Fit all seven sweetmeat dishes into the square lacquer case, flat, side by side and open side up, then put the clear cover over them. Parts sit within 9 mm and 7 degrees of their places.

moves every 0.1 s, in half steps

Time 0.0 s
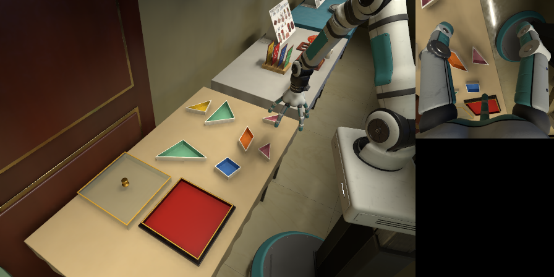C543 R604699502500600500480500402158t500410647i585472647m553573647r447573647l415472647e622552448

R501498499
R497498500500502500500t500504500i496501500m498497500r502497500l504501500
R490500502500508500500t500507500i493502500m496494500r504494500l507502500
R470502508500520500500t500510500i491503500m494492500r506492500l509503500
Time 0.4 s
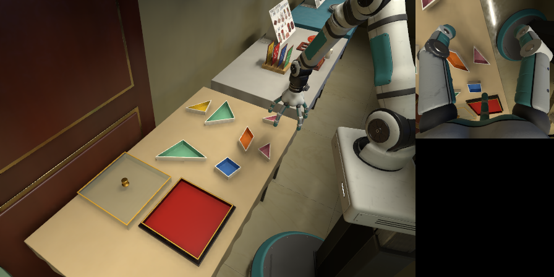C543 R603699503500600500475500403153t500416647i580474647m550568647r451568647l420474647e621552448

R445504517501536499500t500510500i491503500m494492500r506492500l509503500
R417506526501552499500t500508500i490503500m494492500r506492500l510503500
R399508533501564499500t500506500i490504500m494492500r506492500l510503500
R390510536501570499500t500505500i490504500m494491500r506491500l510504500
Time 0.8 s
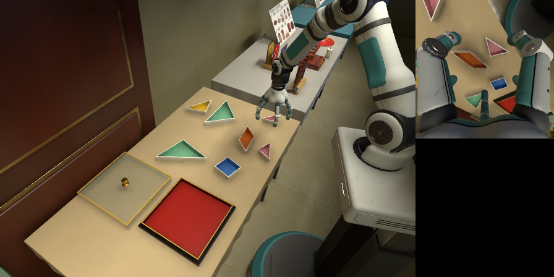C543 R583701509502600500438501422129t500426647i568478647m542558647r458558647l432478647e612558452

R388510536501572499500t500506500i490504500m494491500r506491500l510504500
R388508536500572497500t500507500i490503500m494491500r506491500l510504500
R388508536500574497500t500507500i489503500m493491500r507491500l510503500
R389508535501574499500t500508500i489503500m493491500r507491500l511503500
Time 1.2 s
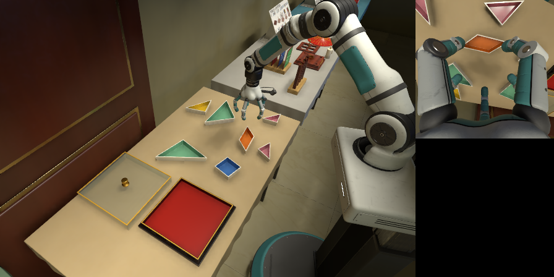C543 R558704518505600498406504467106t500435647i556482647m534547647r466547647l444482647e599570456

R390508536501574499500t500508500i489503500m493491500r507491500l511503500
R393508536500572500500t500509500i489504500m493491500r507491500l511504500
R396508533500568500500t500509500i489504500m493491500r507491500l511504500
R407506530500560500500t500509500i489504500m493490500r507490500l511504500
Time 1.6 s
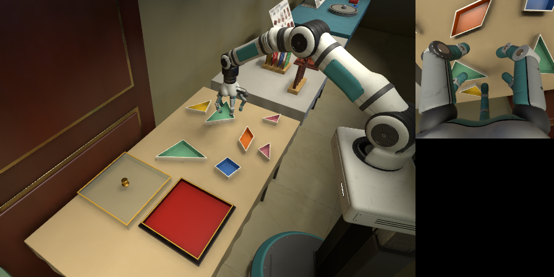C543 R534706525505600495402506520081t500446647i543486647m526537647r474537647l457486647e587589460

R426504525500550500500t500509500i489504500m493490500r507490500l511504500
R449502518500534503500t500510500i489503500m493490500r507490500l511503500
R472500509500518503500t500511499i489503499m493490499r507490499l512503499
R489496503501508501500t500511499i488504499m493490499r507490499l512504499
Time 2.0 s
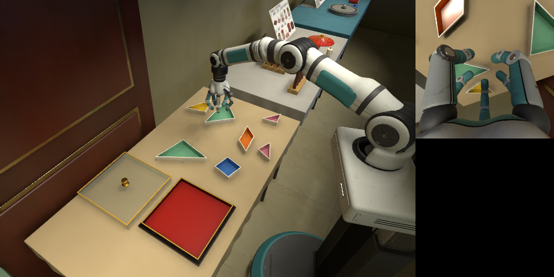C543 R524707529504600494409506541053t500458647i530490647m518525647r482525647l470490647e582603461

Rt500511500i489503500m497495500r504495500l511504500
Rt500511500i495502500m497496500r503496500l505502500
Rt500511500i496501500m497496500r503496500l504501500
Rt500511500
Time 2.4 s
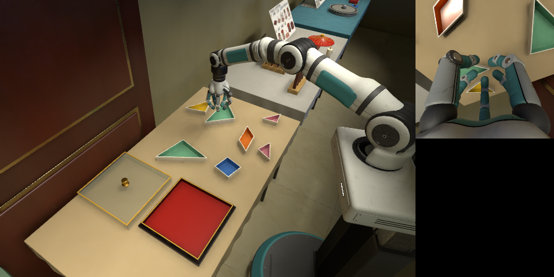C543 R524707529503600494409506542034t500472647i522493647m514519647r486519647l478493647e582604461

Rt500506497i488504495m493491495r507490495l512504495
Rt500501500i499500500m499499500r501499500l501500500
R503496497t500501501r499501501
R504496496t500506498i494502497m496495497r504495497l506502497
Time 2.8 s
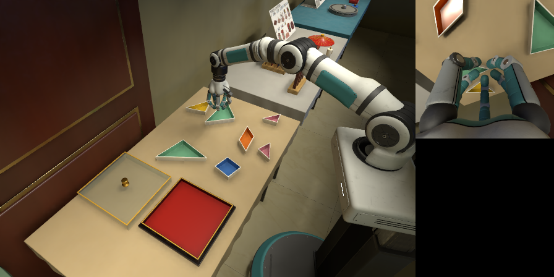C543 R524707529503600494409506542027t500476646i519494646m512516646r488516646l481494646e582603461

Rt500515492i481506488m488483488r512484488l519506488
Rt500500501i503499501m502502501r498502501l497499501
hold
hold
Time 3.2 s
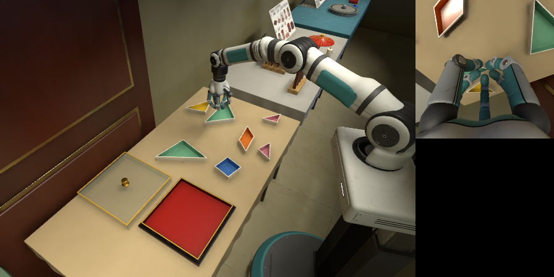C543 R524707529503600494409506542023t500479646i518494645m511515645r489515645l482494645e582603461

Rt500498501 B504495500
B510485500
B517475500
R500502506 B524466500
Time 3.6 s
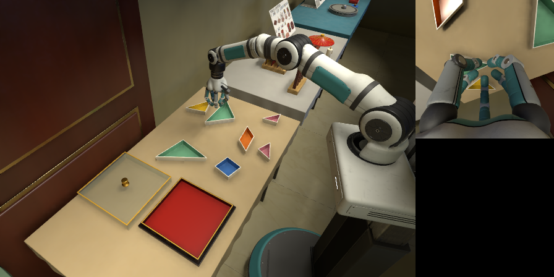C543 R520706537503600495409505542027t500478647i521493646m513517646r487517646l480493646e580603468

B529459500
B532453500
B535450500
B536449500
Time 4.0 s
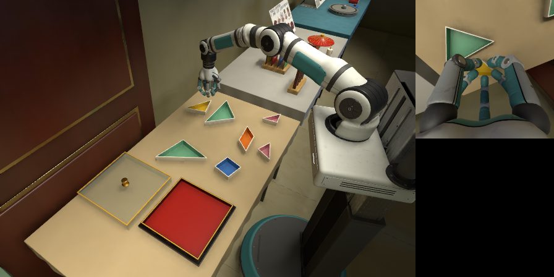C543 R510707561503600494409506542027t500478647i521493646m513517646r487517646l479493646e570603490

R501498499 B535450500
B533452500
B529457500
B525464500
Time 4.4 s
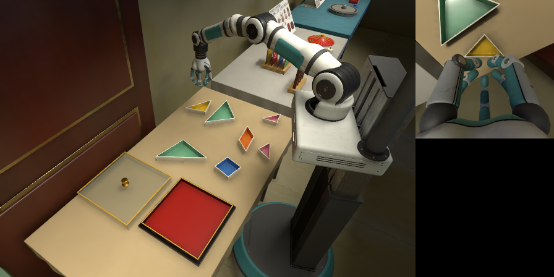C543 R500707585504600494409506542027t500478647i521493646m513517646r487517646l479493646e560603514

B519473500
B512482500
B505492500
hold
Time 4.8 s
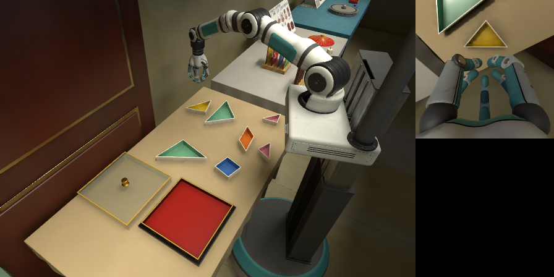C543 R497707592503600494409506542027t500478647i521493646m513517646r487517646l479493646e555602524

hold
hold
hold
hold
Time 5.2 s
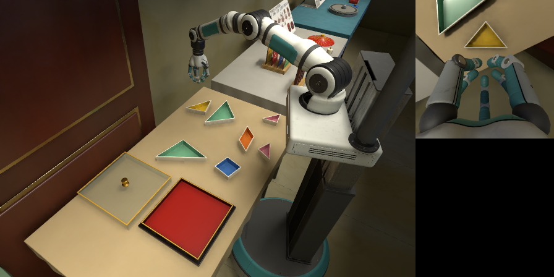C543 R497707591503600494409506542027t500478647i521493646m513517646r487517646l479493646e555603524

hold
hold
hold
R503502497
R501514499e500520500
